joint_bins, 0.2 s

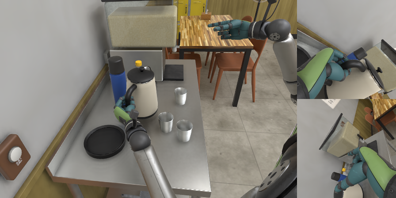R joints 25 41 6 137 35 -73 118, 530 -265 1268, 71 70 -6, 69 -71 -17, 72, tips 15 -12 123, 15 106 124, 6 44 74, -10 40 66, -21 39 60. L joints 16 11 -16 98 23 -17 84, 657 89 1038, 54 -84 6, -84 -54 -1, 0, tips 16 -41 122, 26 -50 122, 5 -44 122, -10 -44 56, -22 -41 52. Camera 85 456 1515, 63 -51 -58, -66 -75 -5

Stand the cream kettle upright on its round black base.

128 128 128 128 128 128 128 190 128 128 128 128 128 128 128 128 128 128 128 128 128 128 128 128 128 128 128 128 127 128 0 128 127 128 128 125 131 128 127 129 128 128 128 128 127 127
